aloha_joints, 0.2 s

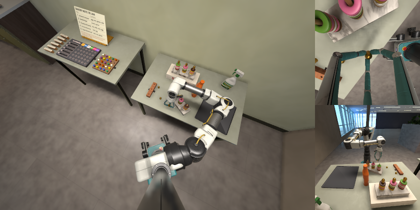R joints 74 63 -69 115 -99 95 90, 452 -240 95, 0 1 -100, -76 65 0, 15, tips 0 -10 199, 13 8 199, -14 8 199. Torso joints 265. Base. Camera 130 -25 1039, 35 -10 -93, -29 -96 0
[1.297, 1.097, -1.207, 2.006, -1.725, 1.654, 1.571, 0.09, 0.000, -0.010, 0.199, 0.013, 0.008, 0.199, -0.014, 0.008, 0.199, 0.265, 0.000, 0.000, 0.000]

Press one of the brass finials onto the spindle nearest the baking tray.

[1.338, 1.270, -1.142, 2.052, -1.616, 1.704, 1.459, 0.00, 0.000, 0.004, 0.193, -0.006, -0.004, 0.191, 0.007, -0.004, 0.191, 0.264, 0.000, 0.000, 0.000]
